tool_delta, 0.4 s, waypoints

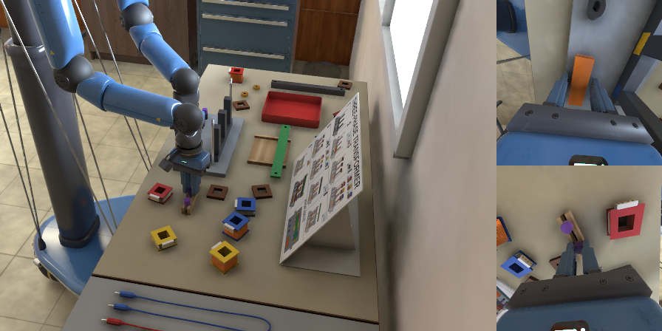R -122 849 1001, 1 100 0, -91 1 42, 17. L -149 854 1202, 0 100 0, 98 0 -17, 43. Base. Camera 1672, 2 61 79, 100 -4 0

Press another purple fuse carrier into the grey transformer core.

R501499494500500500484 L500500495501500500500 B500500500
